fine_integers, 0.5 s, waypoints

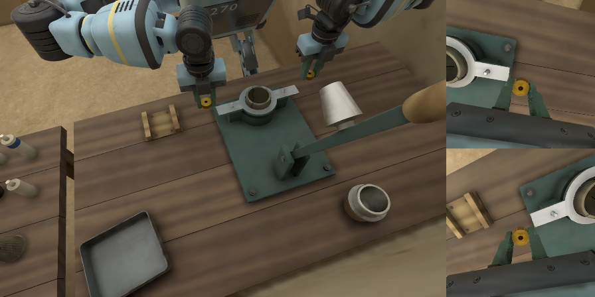R 439 -207 108, 1 1 -100, 15 99 1, 27. L 437 104 109, -1 0 -100, 4 100 0, 27. Base. Camera 854 -270 602, -47 11 -88, 30 95 -4
43878,-20680,10764,2325,31256,114,2699,43696,10429,10902,-577,-31354,-9,2699,0,0,0

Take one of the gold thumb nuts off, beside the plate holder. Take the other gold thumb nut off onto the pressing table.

43884,-22449,6190,14996,27486,254,0,43658,12178,6378,-14204,-27951,-25,1,-9,5,-1
